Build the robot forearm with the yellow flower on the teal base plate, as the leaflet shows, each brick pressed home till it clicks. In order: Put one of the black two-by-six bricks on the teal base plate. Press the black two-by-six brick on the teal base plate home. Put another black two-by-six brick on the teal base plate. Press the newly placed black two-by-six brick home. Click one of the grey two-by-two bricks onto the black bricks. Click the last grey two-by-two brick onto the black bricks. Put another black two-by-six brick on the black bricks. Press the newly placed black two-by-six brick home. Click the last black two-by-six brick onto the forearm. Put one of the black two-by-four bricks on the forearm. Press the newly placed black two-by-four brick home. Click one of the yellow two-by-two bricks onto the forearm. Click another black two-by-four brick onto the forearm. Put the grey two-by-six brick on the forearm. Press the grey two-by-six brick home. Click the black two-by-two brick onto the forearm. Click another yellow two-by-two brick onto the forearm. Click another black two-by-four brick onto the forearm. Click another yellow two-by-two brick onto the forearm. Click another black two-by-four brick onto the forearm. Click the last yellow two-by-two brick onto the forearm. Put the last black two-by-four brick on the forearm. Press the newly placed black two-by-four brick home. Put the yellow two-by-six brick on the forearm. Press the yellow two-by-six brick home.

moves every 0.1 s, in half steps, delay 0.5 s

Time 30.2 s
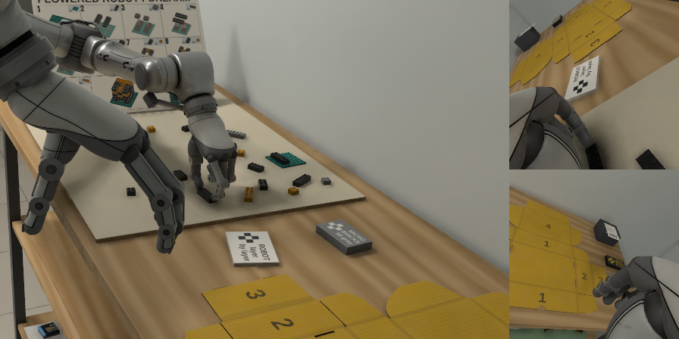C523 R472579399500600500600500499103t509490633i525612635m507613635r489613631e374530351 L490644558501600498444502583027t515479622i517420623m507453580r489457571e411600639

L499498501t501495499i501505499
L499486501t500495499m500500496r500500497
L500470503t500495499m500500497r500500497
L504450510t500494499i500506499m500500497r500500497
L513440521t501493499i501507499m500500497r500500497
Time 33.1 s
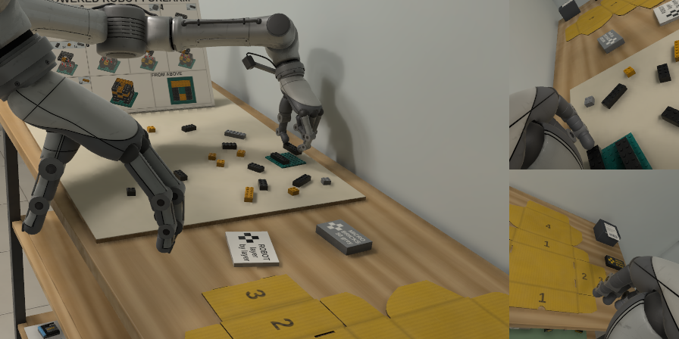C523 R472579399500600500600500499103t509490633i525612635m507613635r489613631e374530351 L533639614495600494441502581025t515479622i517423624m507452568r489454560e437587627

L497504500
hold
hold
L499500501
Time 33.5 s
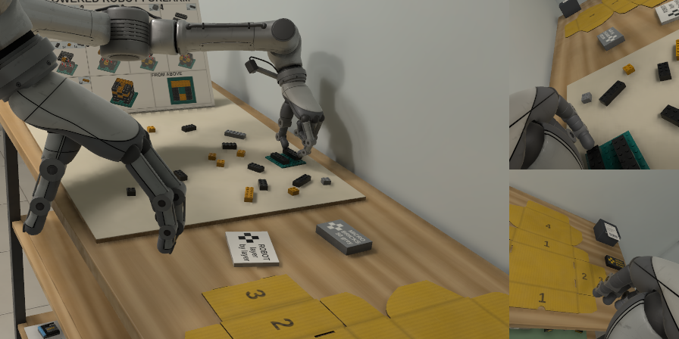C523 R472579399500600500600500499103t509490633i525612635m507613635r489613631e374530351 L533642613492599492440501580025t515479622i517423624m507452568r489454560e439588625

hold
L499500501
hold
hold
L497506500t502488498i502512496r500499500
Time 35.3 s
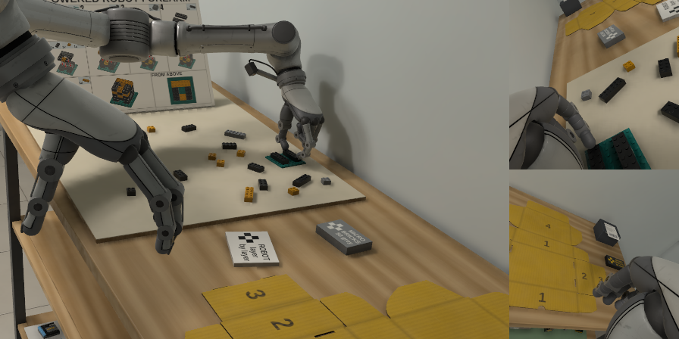C523 R472579399500600500600500499103t509490633i525612635m507613635r489613631e374530351 L533643614492599492440501580025t515479622i519424624m507452568r489453560e440588624

Lt500502500
Lt499504502i500496500
Lt499505502i500494500
L497498500t499504503
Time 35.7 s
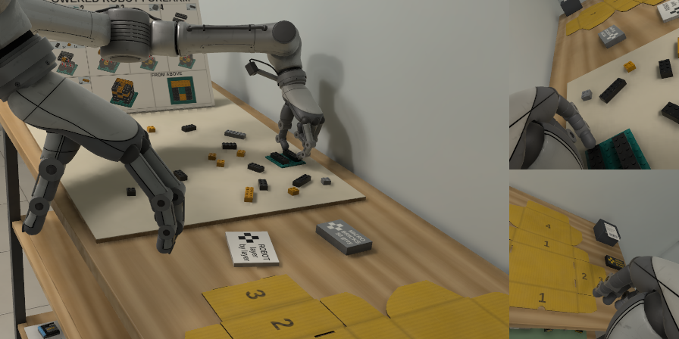C523 R472579399500600500600500499103t509490633i525612635m507613635r489613631e374530351 L533643614491599492439501580025t515479622i519424624m507452568r489453560e439588624

Lt500501501i499496501m500501504r500502504
L497496500t500498499i498499501m500501506r500503507
L497490500m500499508r500503507
L497484500m500500507r500501506
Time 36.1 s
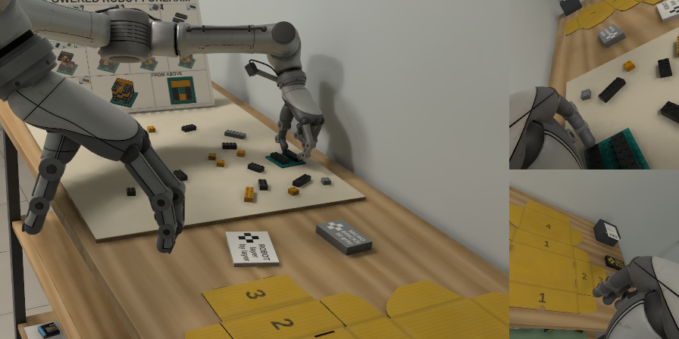C523 R472579399500600500600500499103t509490633i525612635m507613635r489613631e374530351 L533643614491599492439501580029t514481622i519421624m507452568r489453560e439589624

L497484500i499500500m500500506r500500504
L497488500t500499500i499502499m500501504r500500504
L496492501500502494500t501496499i500505499
L494496503500504492500t502492499i501508499
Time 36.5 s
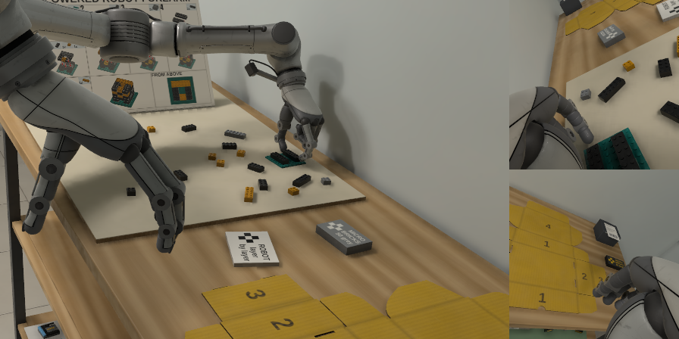C523 R472579399500600500600500499103t509490633i525612635m507613635r489613631e374530351 L533643614491599492439501580034t514484624i518416625m507453571r489455564e439589624

Lt502490499i501510500
Lt502491500i501505500
L500500500i501505500
Li500504500
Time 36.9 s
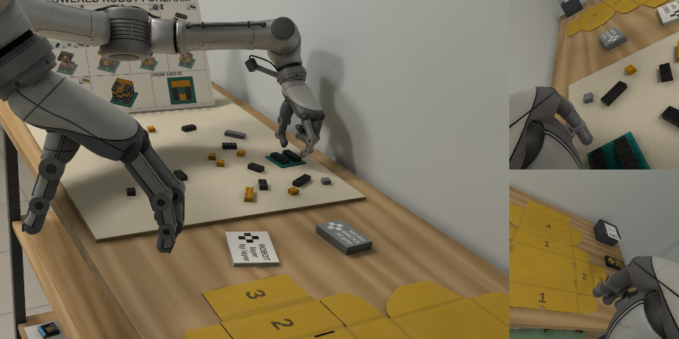C523 R472579399500600500600500499103t509490633i525612635m507613635r489613631e374530351 L533641614491599492439501580032t514483623i516416625m507453579r489456570e439588625

Lt500499499i500503499
Lt501493498i501508497m500500498r500500498
Lt500499500i500501500m500500501r500500499
L497500500t500495499i501505499m500500499r500500498
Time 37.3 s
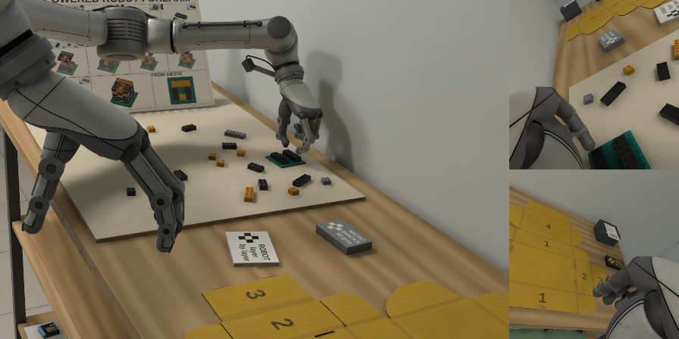C523 R472579399500600500600500499103t509490633i525612635m507613635r489613631e374530351 L533641614495600492441503581017t516473622i517426624m507453580r489457572e437588626

L499502499t500502501i500497502m499500502r500500501
L499506499i500498501
L499514499500500503500
L497524500502500507500
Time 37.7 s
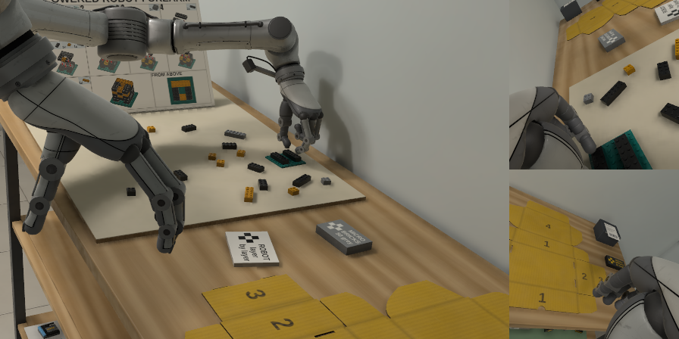C523 R472579399500600500600500499103t509490633i525612635m507613635r489613631e374530351 L533641614495600492441503581011t516469622i518430623m507453579r489457571e437588626

L497532500502500510500
L497540500503500511500
L497542500508502500500t500499501i500501501m500500499
L493540502512502487500t500496501i500503501m500500497r500500498e462524530
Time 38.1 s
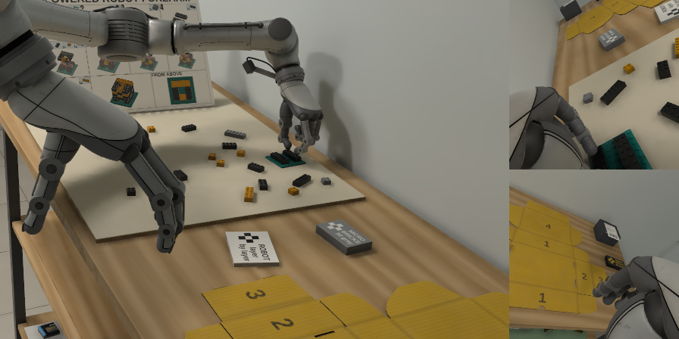C523 R472579399500600500600500499103t509490633i525612635m507613635r489613631e374530351 L533642614495600492441503581009t517467622i519431624m506453580r489457571e437589626

L490538504500500483500t500495501i500502501r500500497
L490536507484500488500t500494501i500503501m500500497r500500497
L496538507480500500500t500494501m500500497r500500497
L499536504483502514500t500494501i500505499r500499498
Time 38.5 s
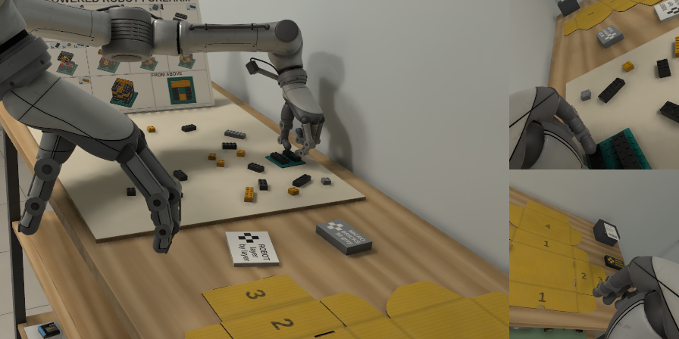C523 R471579399500600500600500499103t509490633i525612635m507613635r489613631e374530351 L533643614490599493441500580011t517469620i519431622m506453581r489457571e442588621

L500526500496502513500t500494502i501507499m500500497r500499498
L497514497510500504500t500495501
L493498502t499500502i500502501m501500500r500500501
L492484503503500500500t499506503i499495502m500500502r500501503
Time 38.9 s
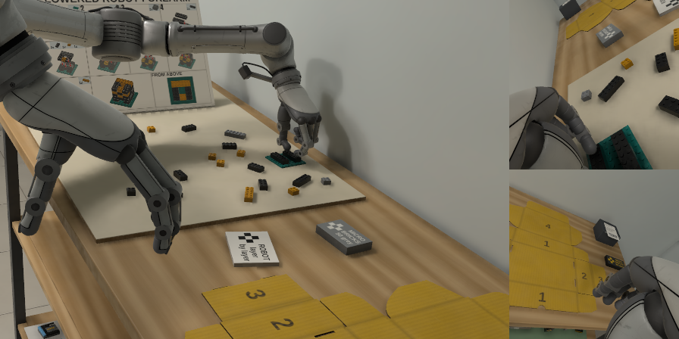C523 R472579399500600500600500499103t509490633i525612635m507613635r489613631e375530351 L533643614501600493441506581010t517469619i519432622m506453578r489457569e436590627

L493474504t498510502i498490502m500499504r500501505
L494468500t498509502m500499504
L497472497m500500504
L499478499
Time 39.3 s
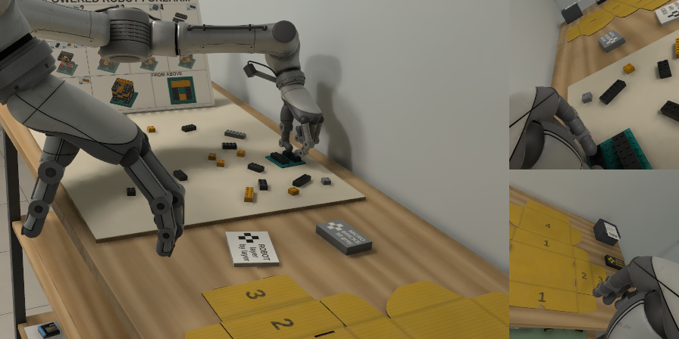C523 R472580399500600500600500499103t509490633i525612635m507613635r489613631e375530351 L533643614495599491441504581004t518463619i519434621m506453574r489456566e439589624

L497488500t500501500
Lm500500501
L497498500
hold
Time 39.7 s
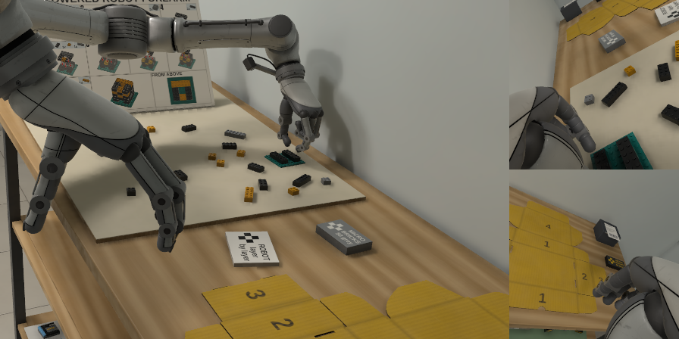C523 R472579399500600500600500499103t509490633i525612635m507613635r489613631e374530351 L533639614495600492441503581015t516471622i518427623m507453577r489457571e437587627

L494496500t500498500i500501500
L480490498t500499500
L462482496501504499500t501494499i501505499m500500499r500500499
L436476491500514497500t500498500i500501500m499500500r500500501e450496543
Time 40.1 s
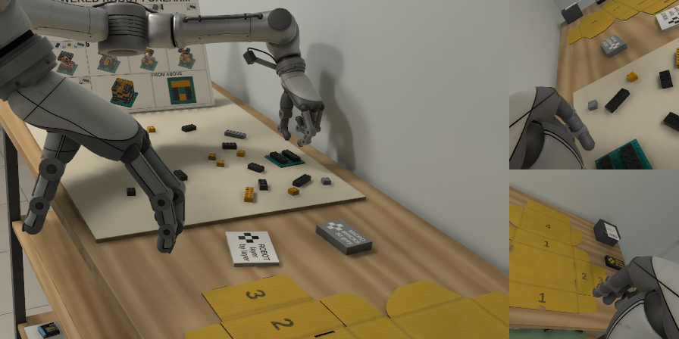C523 R472579399500600500600500499103t509490633i525612635m507613635r489613631e374530351 L533636614495600492441503581018t516474622i517425623m507453580r489457571e437586627

L415476487499524499500t500497500i500502500m499500500r500500501e440490548
L394482486500536500500t500493498i501507498m500500498r500500498e436492546
L379490484501548499500t500501500i500501500m501500500r500500499e433492544
L372496483500556497500t500502500e434488539
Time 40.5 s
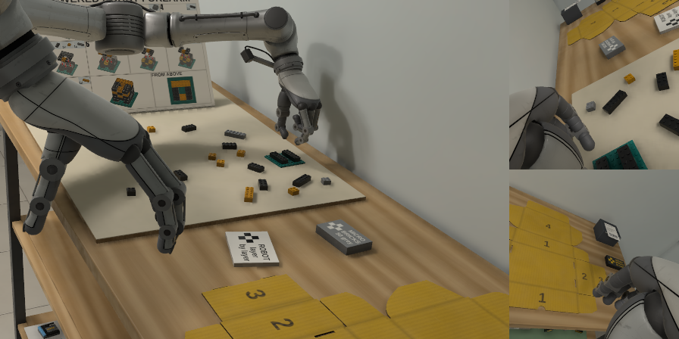C523 R472579399500600500600500499103t509490633i525612635m507613635r489613631e374530351 L530635614495600492441503581017t516473622i517426623m507453580r489457571e435586629

L371498481499562499500r500500501
L370500483500566500500r500500501
L371500484500566500500
L372498483497566500500
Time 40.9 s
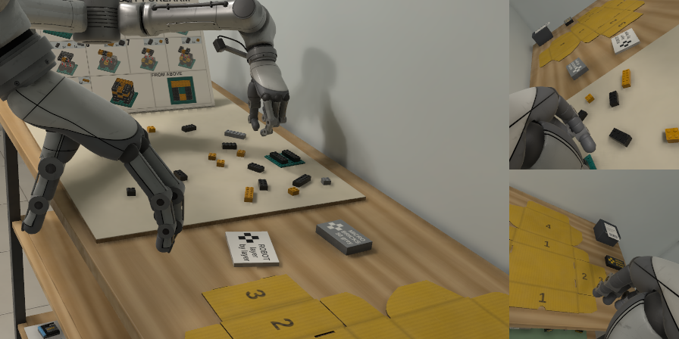C523 R472579399500600500600500499103t509490633i525612635m507613635r489613631e374530351 L511631611495600495460503592009t517467621i518431622m506453579r489457571e421585640

L372498483497566500500
L370498483499562499500e448464519
L374500484499556499500e451454517
L387504485497548500500
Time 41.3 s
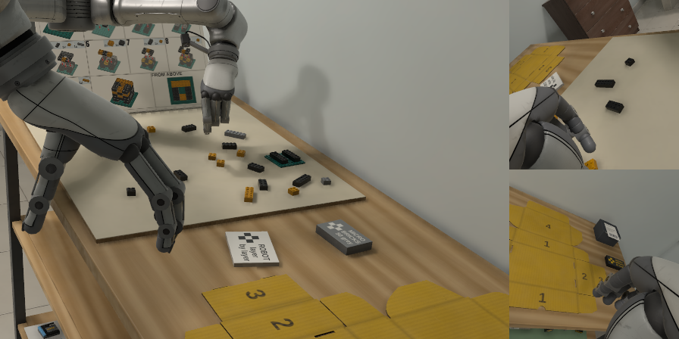C523 R472579399500600500600500499103t509490633i525612635m507613635r489613631e374530351 L487631608497600498499502600013t516470622i518429623m507453580r489457571e406581648

L401512488497538503500
L421522490499526501500
L440528493499518501500
L460526495
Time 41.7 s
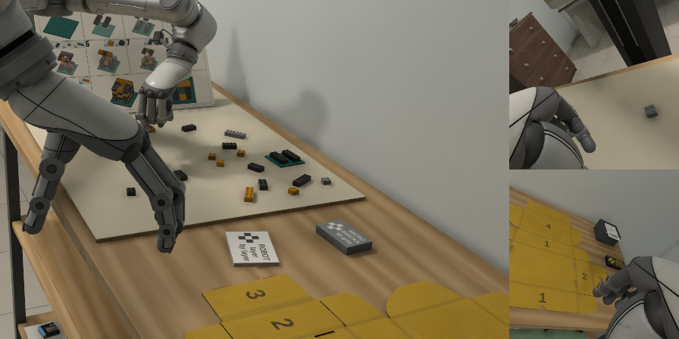C523 R472579399500600500600500499103t509490633i525612635m507613635r489613631e374530351 L456631604499600500549501587013t516470622i518429623m507453580r489457571e393575653

L474522498
L486512497
hold
hold
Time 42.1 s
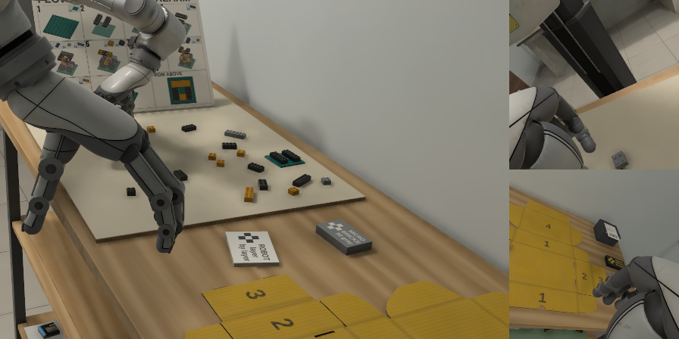C523 R472579399500600500600500499103t509490633i525612635m507613635r489613631e374530351 L437635601499600499569501572013t516470622i518429623m507453580r489457571e384566655

hold
L500506500
L503514500
L504516501
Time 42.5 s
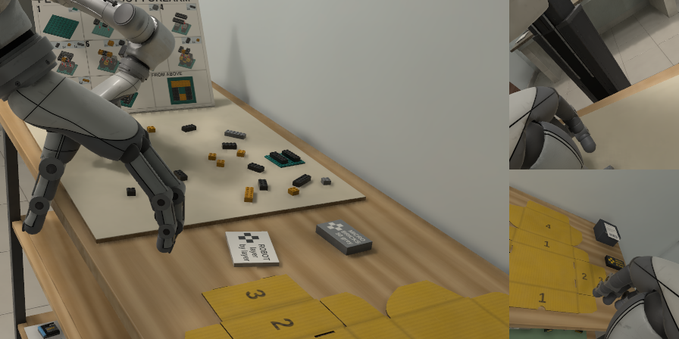C523 R472579399500600500600500499103t509490633i525612635m507613635r489613631e374530351 L432639601498600499571502570013t516470622i518429623m507453580r489457571e381566656

L501514501
L500514500
L499514499
L497510500
L497506500t500499500i500501500
